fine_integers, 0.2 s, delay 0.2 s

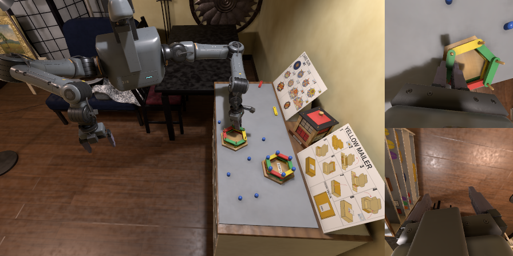R 463 -223 278, 0 0 -100, 0 -100 0, 94. L 386 509 74, 16 14 -98, 68 -73 0, 17. Base. Camera 1121 44 1011, -65 16 -75, 28 96 -4
46321,-22258,27766,31411,-11,1,9400,38594,50861,7354,-28367,-11190,-3042,1676,0,0,0

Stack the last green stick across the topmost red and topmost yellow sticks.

46319,-22261,27765,31410,-10,0,9400,38623,50843,7387,-28373,-11193,-3064,3176,9,7,-3
